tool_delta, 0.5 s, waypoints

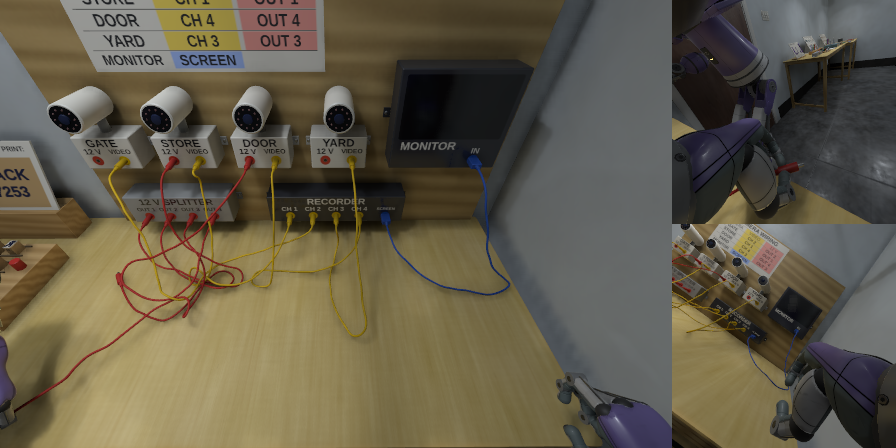R 299 434 108, -5 82 57, -7 -57 82, 12, tips 17 28 107, 17 67 108, 6 43 74, -10 40 66. L -493 486 85, -21 93 -31, -74 5 67, 1, tips 18 -34 106, 19 -56 108, 6 -45 63, -10 -43 56. Base. Head 0 43. Camera 515, 0 68 74, 100 0 0

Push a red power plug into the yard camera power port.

Rt500500500i500500500m500500500r500500500 L494486497506497492499t500496498i501505497m500500500r500501501
